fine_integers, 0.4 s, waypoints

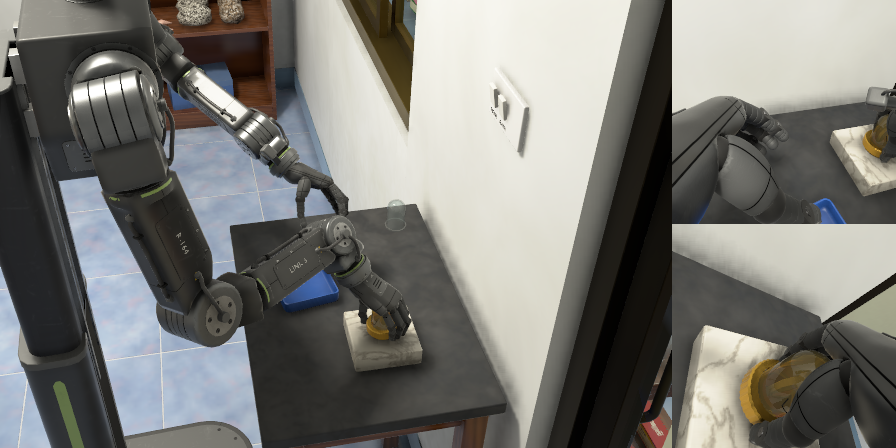R 454 -131 54, 0 -1 -100, 81 -58 0, 53, tips 13 6 105, 18 72 105, 3 70 105, -11 67 102, -23 69 92. L 393 72 148, 0 -68 -73, -100 0 0, 62, tips 13 -2 105, 18 -76 105, 3 -77 105, -10 -77 102, -24 -79 90. Base. Camera 127 -1109 1088, 19 76 -62, 97 -24 0
45415,-13133,5358,27875,14367,-82,5282,1265,580,10460,1768,7215,10533,332,7028,10549,-1076,6730,10201,-2314,6853,9165,39251,7192,14804,17849,-17808,7003,6179,1275,-228,10464,1759,-7630,10548,342,-7705,10525,-1043,-7707,10215,-2360,-7856,9012,0,0,0

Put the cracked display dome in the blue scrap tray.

45468,-13036,5412,24077,20175,-7,3480,1555,4220,9652,1746,5149,10269,358,5919,10330,-1077,6581,10201,-2313,6740,9171,39210,7232,14812,17854,-17815,6998,6188,1288,-196,10462,1764,-7661,10549,339,-7682,10524,-1047,-7687,10216,-2364,-7861,9011,-7,4,1
